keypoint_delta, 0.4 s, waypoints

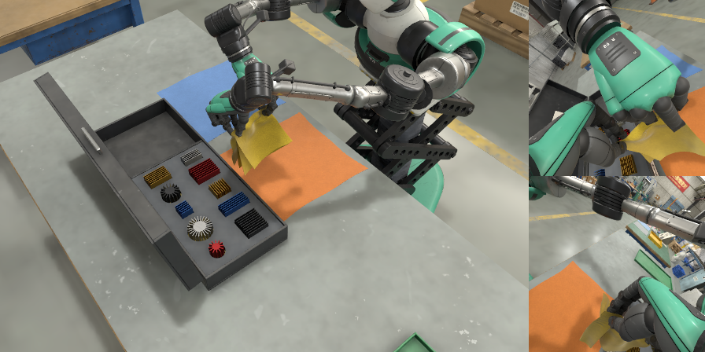R -17 800 893, 2 100 -1, 70 -2 -72, 0, tips 14 38 124, 24 50 125, 6 53 126, -10 43 56, -22 42 51. L -88 800 823, 1 100 -1, 71 -1 -70, 0, tips 15 -34 124, 24 -49 125, 5 -48 124, -10 -43 56, -22 -42 51. Base. Camera 1003, -2 76 65, 100 2 0

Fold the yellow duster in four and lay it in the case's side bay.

R501501497498500502498500502t505534483i495484492m499482489r500500500l500500500 L501500499499501498499501499t504464483i494517492m499513492r500501500l501501500 B514413486
